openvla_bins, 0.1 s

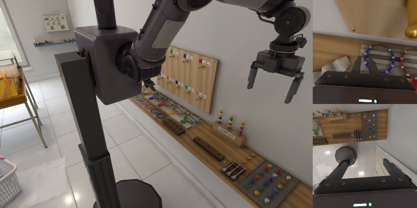R 359 -40 579, 2 86 51, 57 42 -71, 110. L -25 -130 1650, 42 58 70, 60 40 -69, 21. Base. Camera 793, -2 -86 -51

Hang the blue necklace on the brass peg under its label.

128 128 128 128 128 128 255 132 133 132 128 132 130 49 128 128 128
